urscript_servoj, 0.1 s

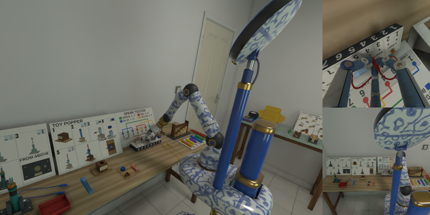R joints -5 34 -13 115 87 29 -120, 588 50 72, 46 35 -82, 64 50 58, 11, tips 0 -19 147, 10 1 144, -11 2 144. Torso joints 517. Base. Camera -259 932 711, 61 -74 -29, -74 -66 13
servoj([-0.0951, 0.6008, -0.2244, 2.0145, 1.5226, 0.5103, -2.1021])
rq_move(235)
set_thumb([0.000, -0.019, 0.147])
set_index([0.010, 0.001, 0.144])
set_middle([-0.011, 0.002, 0.144])
set_torso([0.517])
set_base([0.000, 0.000, 0.0000])

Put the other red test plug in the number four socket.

servoj([-0.0952, 0.6034, -0.2209, 2.0169, 1.5343, 0.5067, -2.1130])
rq_move(255)
set_index([-0.007, 0.001, 0.134])
set_middle([0.007, 0.000, 0.134])
